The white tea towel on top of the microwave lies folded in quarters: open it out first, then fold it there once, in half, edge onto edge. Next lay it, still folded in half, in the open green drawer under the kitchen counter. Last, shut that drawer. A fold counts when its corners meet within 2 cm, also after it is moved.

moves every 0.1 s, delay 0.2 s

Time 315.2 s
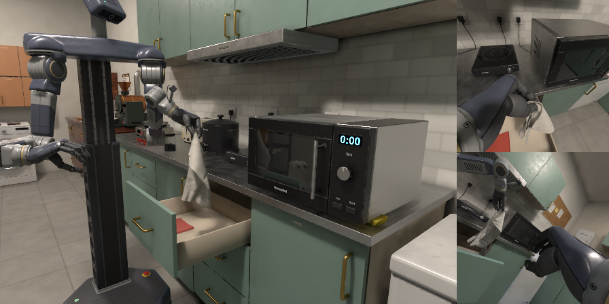C511 R387554471574564522561423519023t515528624i521566625m504566625r487566622l472568609e319551525 L468540543538577449421499439000t513461626i519449626m504449626r487453621l473451609e409552609

hold
hold
hold
hold
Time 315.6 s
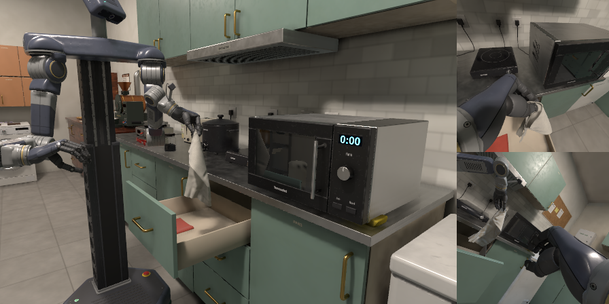C511 R387554471574564522561423519023t515528624i521566625m504566625r487566622l472568609e319551525 L468539543538577448420499440000t513461625i519449626m504449626r487453621l473451609e409552608

hold
hold
hold
hold
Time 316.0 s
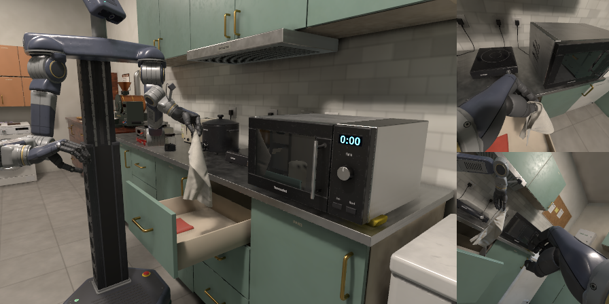C511 R387554471574564522561423519023t515528624i521566625m504566625r487566622l472568609e319551525 L468539543538577448420499440000t513461626i519449626m504449626r487453621l473451609e409552608

hold
hold
hold
hold
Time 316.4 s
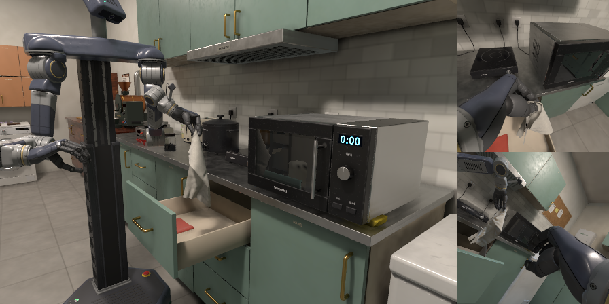C511 R387554471574564522561423519023t515528624i521566625m504566625r487566622l472568609e319551525 L468539543538577448420499440000t513461626i519449626m504449626r487453621l473451609e409552609

hold
R508502505507502498500t500497500i500503500m500503500r500503500l500503500 L500500499
R517505508515504497500t500492500i500509500m500509500r500509500l500509500 L501500497501501500500
R520506509517505497500t500492500 L503500493503501501500
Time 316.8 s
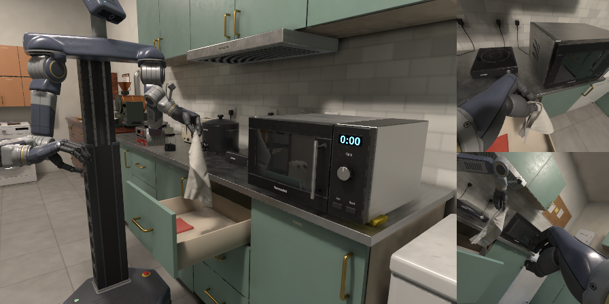C511 R387554471574563523561423518023t515528624i521566625m504566625r487566622l472568609e319551525 L468539543538577449420499440000t513461626i519449626m504449626r487453621l473451609e409552609

R520506509516505496500 L505500489504501502500
R519506509517505496500m500501500 L507500486505502502500
R519506509517506496500 L507500483506503503500
R519506509516506496500 L507500481506503503500e501498467
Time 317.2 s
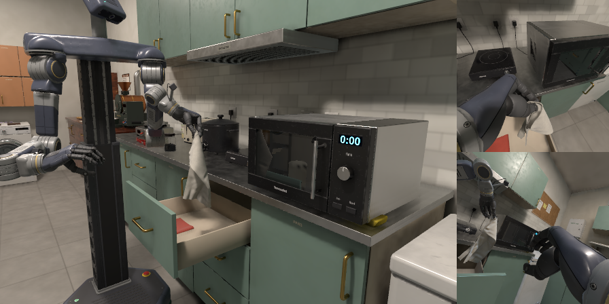C511 R396557475579552532557418492040t515520624i521574626m504575625r487575622l472576609e322552530 L470539539536580452419501441000t513461625i519449626m504449626r487453621l473451609e410552603

R519506510516505496500 L508500479506502503500e501496465
R519506510517505496500 L509500477507503503500
R519506509517505496500 L510500477508503504500
R520506510516505497500 L510501476508503504500
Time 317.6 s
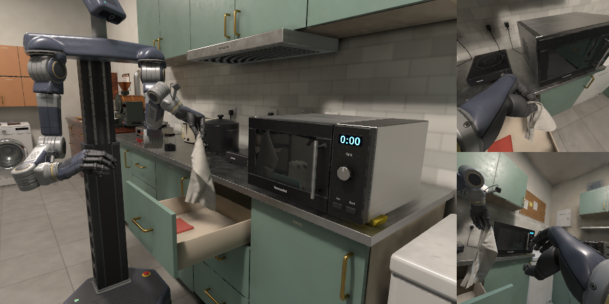C511 R405559479585538537551420467040t515519624i521575626m504574625r487575622l472577609e324553536 L474540529530586459417502444000t513461625i519449626m504449626r487453621l473451609e411551589

R520505510516506497500 L509501476508503503500
R519505510516506496500 L509500477507503503500
R519506510517505496500 L508500479506503503500
R519506510517505496500 L508500480506503503500
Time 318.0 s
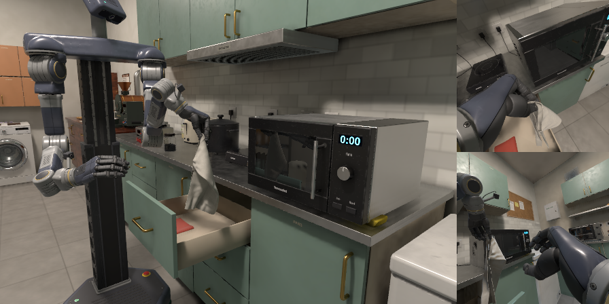C511 R415561483589524538543430443040t515519624i521575626m504574625r487575622l472577609e325552542 L478541519523592469414504449000t513461625i519449626m504449626r487453621l473451609e414547574

R519506511516505496500 L507500482506502503500
R519506510516506496500 L506500485505502503500
R519505510516506496500 L505500488504502502500
R519506511516505496500 L503499492502501501500
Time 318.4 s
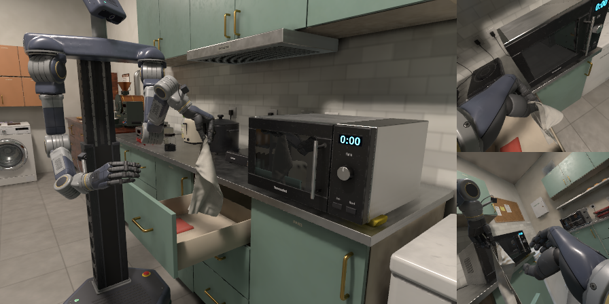C511 R423564487593508536534445424040t515519624i521575625m504574625r487575622l472577609e324552546 L482541510517596477412504452000t513461625i519449626m504449626r487453621l473451609e417542564

R519506510516505497500 L502499495501501500500
R515504508513504497500
R511502507510503498500 L499500501500500500500
R510502506509503498500
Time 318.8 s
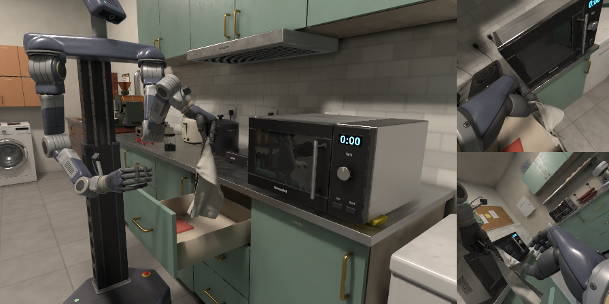C511 R432566491596495529525464410040t515519624i521575625m504574625r487575622l472577609e323552546 L483541506515597481411505454000t513461625i519449626m504449626r487453621l473451609e419539560

R509504507509503498500e504500500 L499499501
R508505506509503499500e509499508
R510503505510503498500e514499513
R513501507510503497500
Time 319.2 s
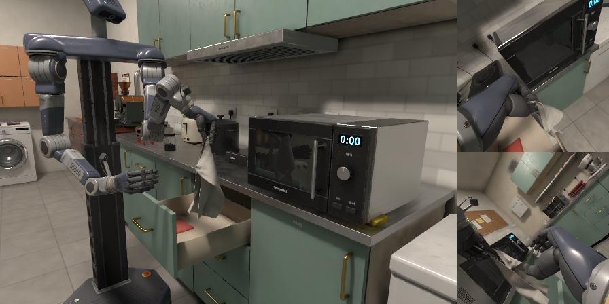C511 R436568493597490524521475405040t515519624i521575625m504574625r487575622l472577609e323552544 L483541506515597481411505454000t513461625i519449626m504449626r487453621l473451609e419539560

R513501507510503497500
R515503509512504497500e524495521
R516504510513504497500e527493524
R510501507508502498500e518494515
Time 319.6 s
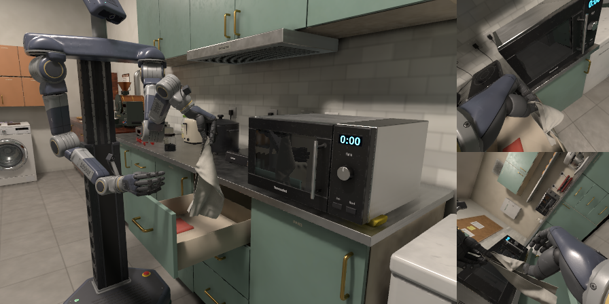C511 R443569496597482516514493401040t515519624i521575625m504574625r487575622l472577609e333551553 L483541506515597481411505454000t513461625i519449626m504449626r487453621l473451609e419539559

R502500502503501500500e506498505
hold
hold
hold
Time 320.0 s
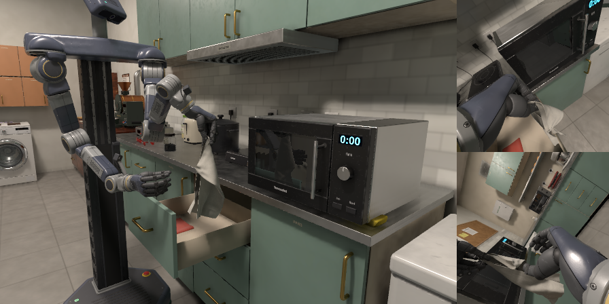C511 R446570497597479512512500401040t515519624i521575625m504574625r487575622l472577609e337549557 L483541507515597480411504454000t513461625i519449626m504449626r487453621l473451609e419539560

hold
hold
hold
hold
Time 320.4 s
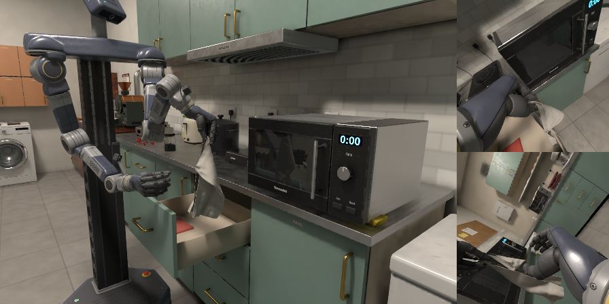C511 R446570497597479512512500401040t515519624i521575626m504574625r487575622l472577609e337550557 L483541506515597481411505454000t513461625i519449626m504449626r487453621l473451609e419539560

hold
hold
R499499501
hold
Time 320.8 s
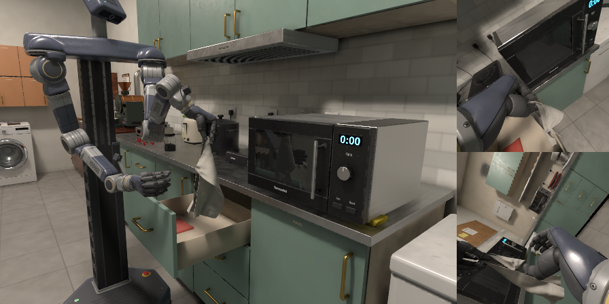C511 R446570497597479512512500401040t515519624i521575625m504574625r487575622l472577609e337550557 L483541506515597481411505454000t513461625i519449626m504449626r487453621l473451609e419539560

hold
hold
hold
hold
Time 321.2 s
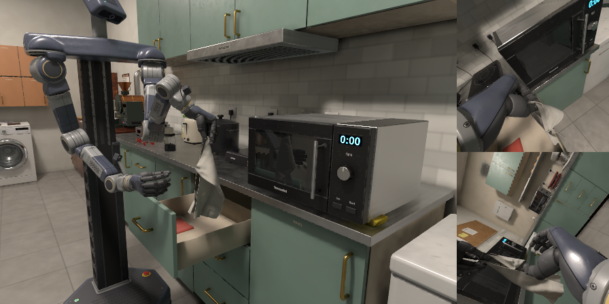C511 R446570497597479512512500401040t515519624i521575625m504574625r487575622l472577609e337550557 L483541506515597481411505454000t513461625i519449626m504449626r487453621l473451609e419539560

hold
hold
hold
hold
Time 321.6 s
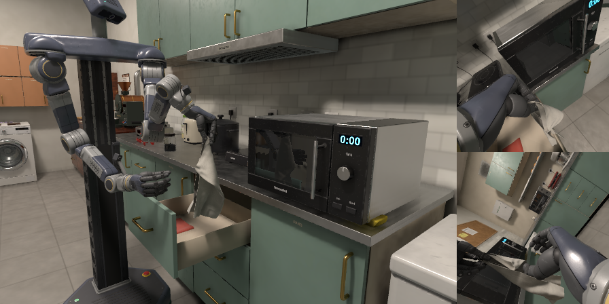C511 R446570497597479512512500401040t515519624i521575625m504574625r487575622l472577609e337550557 L483541506515597481411505454000t513461625i519449626m504449626r487453621l473451609e419539560

hold
R511493502499499503500t500498500i500502500m500502500r500502500l500502500e509497505
R523487504499498507500e519494511
R528484504499499509500e522492513
R527485504498499510500e522491510
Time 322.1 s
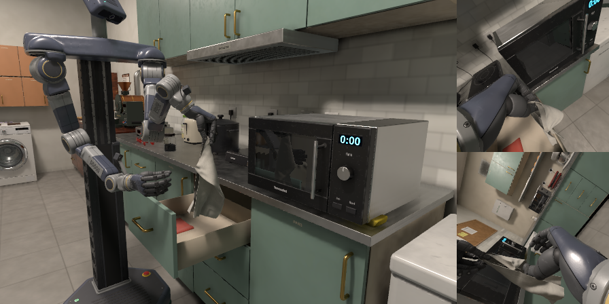C511 R448569497597481513513500401041t515519624i521575626m504575625r487575622l472577609e338549558 L483541506515597481411505454000t513461625i519449626m504449626r487453621l473451609e419539560

R526486503498498509500
R524488502499499508500
R518492500
R513496499
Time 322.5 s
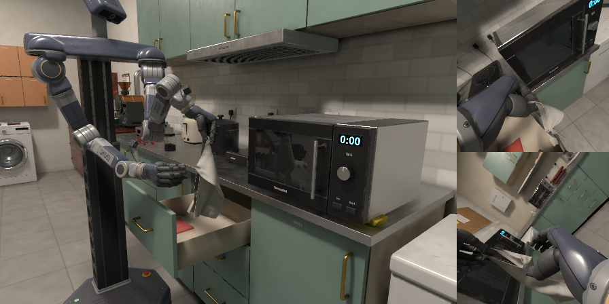C511 R461563499599495516516499401044t515518624i521576626m504576625r487577622l472578609e347546562 L483541507515597480411504454000t513461625i519449626m504449626r487453621l473451609e419539560

R510499498
R509499498
R505499499
hold
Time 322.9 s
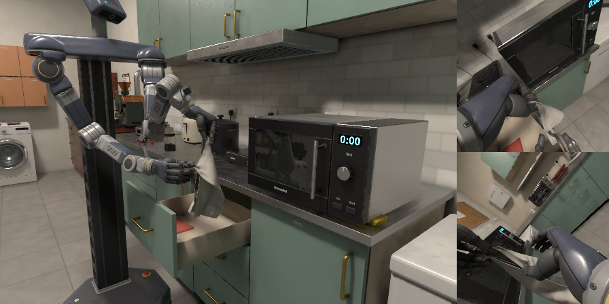C511 R468561498599499516516500401044t515518624i521576626m504576625r487577622l472578609e355543561 L483541506515597481411505454000t513461625i519449626m504449626r487453621l473451609e419539560

hold
hold
hold
hold
R498500500
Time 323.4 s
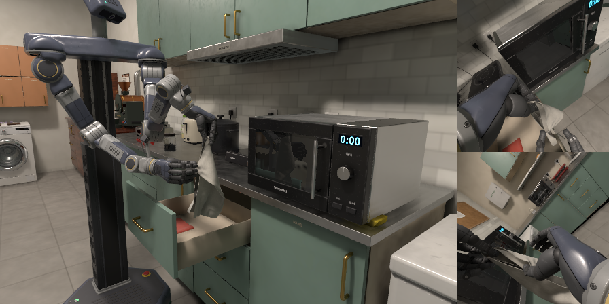C511 R469561498599499516516500401044t515518624i521576626m504576625r487577622l472578609e356543561 L483541507515597480411504454000t513461625i519449626m504449626r487453621l473451609e419539560

hold
hold
hold
hold
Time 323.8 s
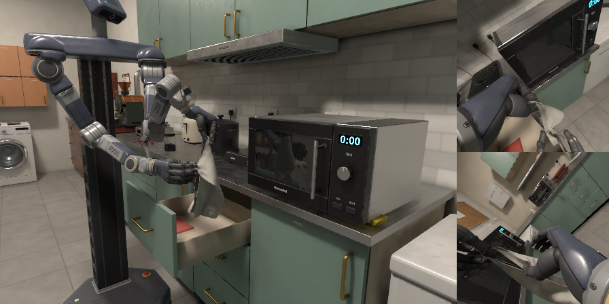C511 R469561498599499516516500401044t515518624i521576626m504576625r487577622l472578609e355543561 L483541507515597481411504454000t513461625i519449626m504449626r487453621l473451609e419539560

Re506497504
R499499500e512492509
R499499501500499500500e514489510
R499499501e515488509
Re517487509
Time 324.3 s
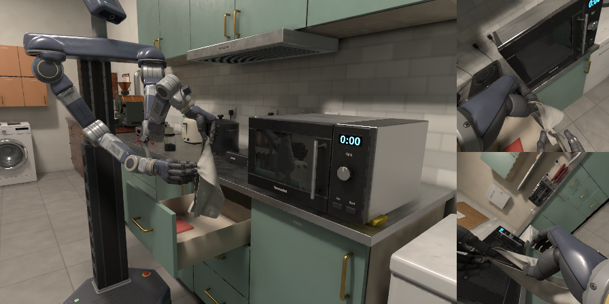C511 R469561497599499516516500401044t515518624i521576626m504576625r487577622l472578609e358542563 L483541506515597481411505454000t513461625i519449626m504449626r487453621l473451609e419539560

Re518485509
R493499501500500501500
R484499500499500503500
R477499498499500504500
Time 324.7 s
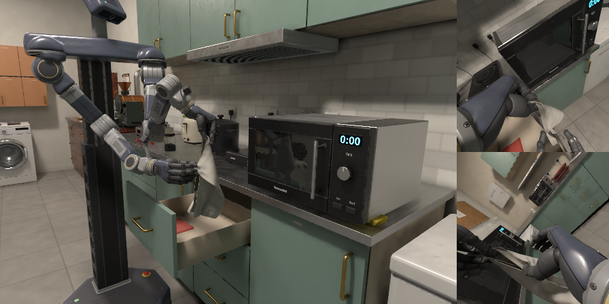C511 R469561498599499516516500401044t515518624i521576626m504576625r487577622l472578609e365536567 L483541507515597481411504454000t513461625i519449626m504449626r487453621l473451609e419539560

R476498497499500504500
R476497495499500504500
R475497492500500504500
R475497491500500505500
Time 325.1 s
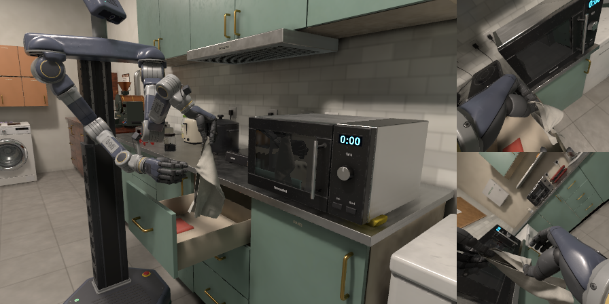C511 R460561497598506516516499401044t515518624i521576626m504576625r487577622l472578609e356539569 L483541507515597480411504454000t513461625i519449626m504449626r487453621l473451609e419539560

R475497491499500505500
R475496491499500504500
R476496491499500504500
R476495492499500505500
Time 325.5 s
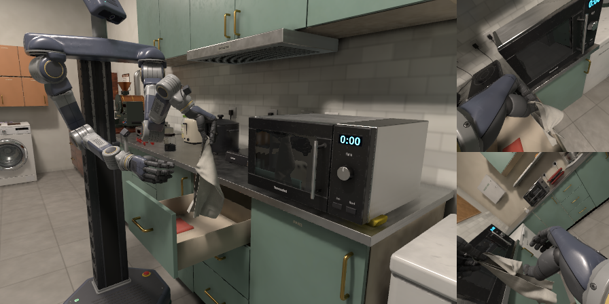C511 R449560492598514516516500401044t515518624i521576626m504576625r487577622l472578609e342546565 L483541506515597481411504454000t513461625i519449626m504449626r487453621l473451609e419539559

R476496492500500505500
R483499495500500503500
R493500499
hold
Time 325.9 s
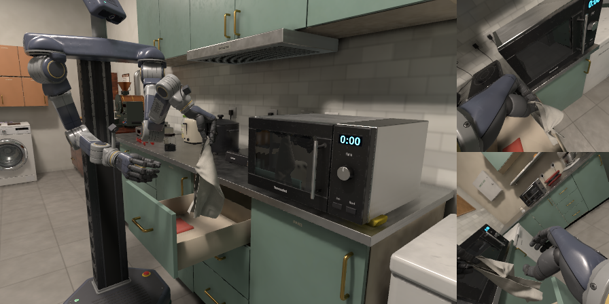C511 R439559488597521515516500401044t515518624i521576626m504576625r487577622l472578609e336547566 L483541506515597481411505454000t513461625i519449626m504449626r487453621l473451609e419539559

hold
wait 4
R499501501500500501500
R498504503501499502500
R497508505501498503500e493502496
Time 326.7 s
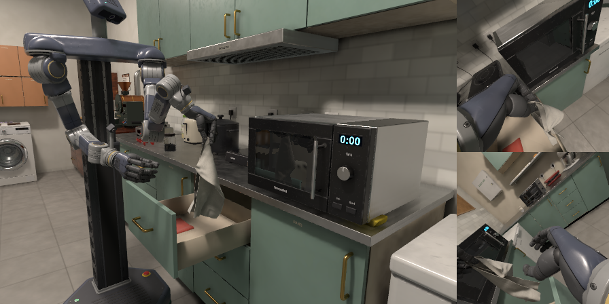C511 R438559488597521516516500401044t515518624i521576626m504576625r487577622l472578609e336546567 L483541506515597481411505454000t513461625i519449626m504449626r487453621l473451609e419539559

R496513507501497504500e487505491
R495516507502497505500e486505490
R494519507502497506500e486505489
R494519506501496507500e484505486
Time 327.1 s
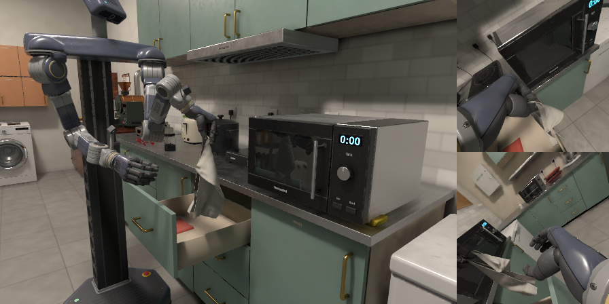C511 R437563490595525519519502402044t515518624i521576626m504576625r487577622l472578609e334547566 L483541507515597480411504454000t513461625i519449626m504449626r487453621l473451609e419539560

R495519504501496508500e484506483
R496517501501497508500e485506480
R497513499500497507500e487506478
R500509497499498506500e489505476
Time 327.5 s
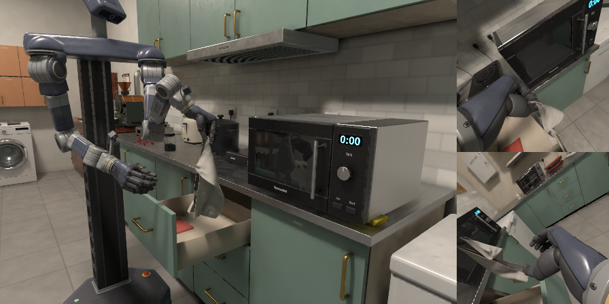C511 R435572492591534524524506403044t515518624i521576626m504576625r487577622l472578609e327549560 L483541506515597480411505454000t513461625i519449626m504449626r487453621l473451609e419539560

R504504495498499505500e492504475
R507499495497499503500e496503475
R510495495498499502500e500503477
R514492497498500500500e503502479
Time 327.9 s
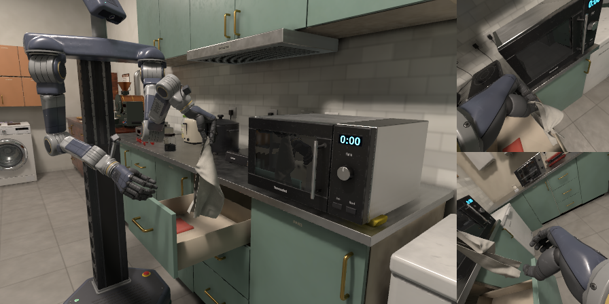C511 R435577491586543526526507404044t515518624i521576626m504576625r487577622l472578609e322551550 L483541506515597481411505454000t513461625i519449626m504449626r487453621l473451609e419539559

R515489498498501499500
R516486501498500498500
R516485501498500497500
R516485503499501497500e509500489
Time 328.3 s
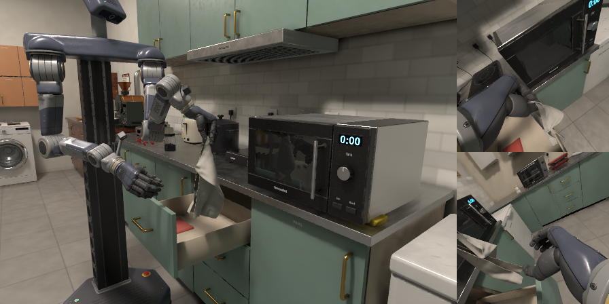C511 R442573489586544525526504404044t515518624i521576626m504576625r487577622l472578609e323552540 L483541506515597481411505454000t513461625i519449626m504449626r487453621l473451609e419539560

R515486504499501497500e509500493
R513488505499500497500
R509490504500500497500
R505493504
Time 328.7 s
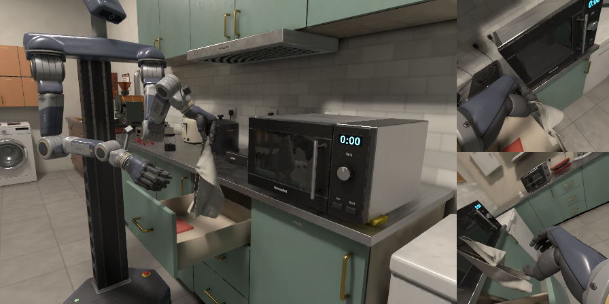C511 R449567490588541524526501403044t515518624i521576626m504576625r487577622l472578609e327552536 L483541506515597481411505454000t513461625i519449626m504449626r487453621l473451609e419539560

R502496502
hold
hold
hold
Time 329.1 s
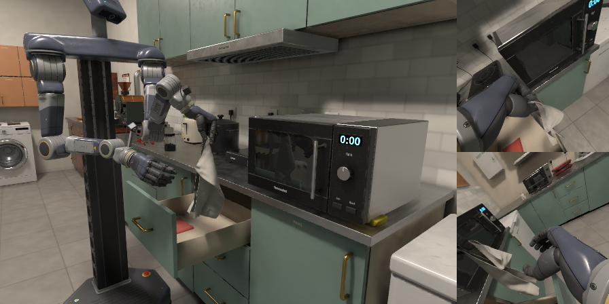C511 R452564490589539524526500403044t515518624i521576626m504576625r487577622l472578609e328552535 L483541506515597481411505454000t513461625i519449626m504449626r487453621l473451609e419539560

hold
hold
R500500502
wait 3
R509496506500500498500
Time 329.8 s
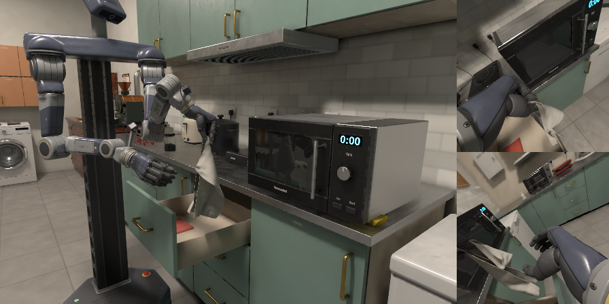C511 R452564491589539524526500403044t515518624i521576626m504576625r487577622l472578609e328552535 L483541506515597481411505454000t513461625i519449626m504449626r487453621l473451609e419539560

R519493512500500497500
R522493515500500497500
R521494515501500496500
R520494512
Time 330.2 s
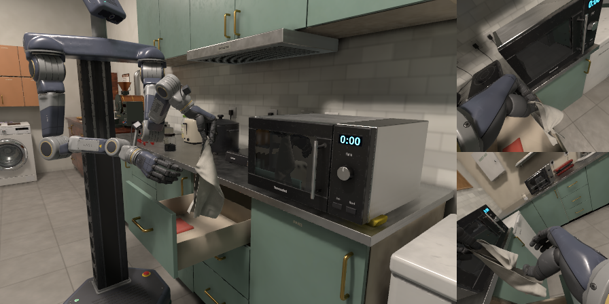C511 R457562494590537524526500403044t515518624i521576626m504576625r487577622l472578609e330552533 L483541506515597481411505454000t513461625i519449626m504449626r487453621l473451609e419539560

R517494508500500498500
R513496503
R510498501
R509498499
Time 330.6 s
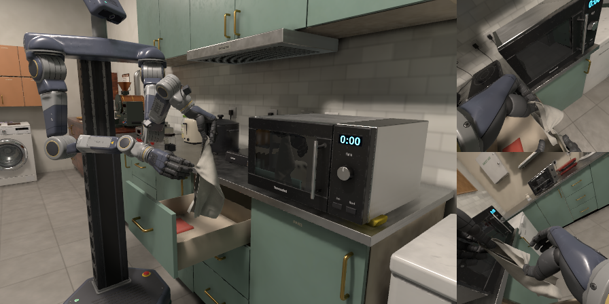C511 R467560498591533524526499403044t515518624i521576626m504576625r487577622l472578609e338551531 L483541506515597481411505454000t513461625i519449626m504449626r487453621l473451609e419539560

R509499498
R510500498
R510501498
R511502497
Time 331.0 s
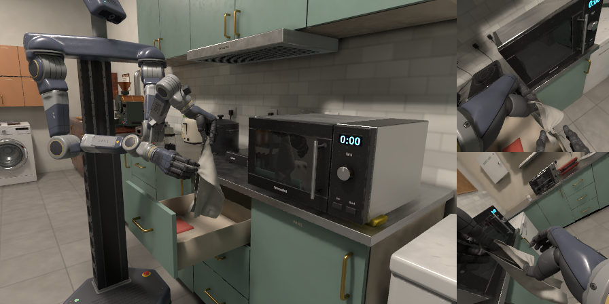C511 R471560497591533524526499403044t515518624i521576626m504576625r487577622l472578609e341550529 L483541506515597481411505454000t513461625i519449626m504449626r487453621l473451609e419539560

R511502496
R510502494
R508502492
R505502490
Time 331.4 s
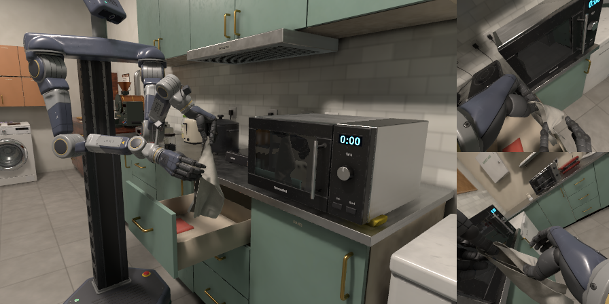C511 R476561496591533524526499403044t515518624i521576626m504576625r487577622l472578609e346549528 L483541506515597481411505454000t513461625i519449626m504449626r487453621l473451609e419539560

R502501488
R499501487
R498500487
R498499493
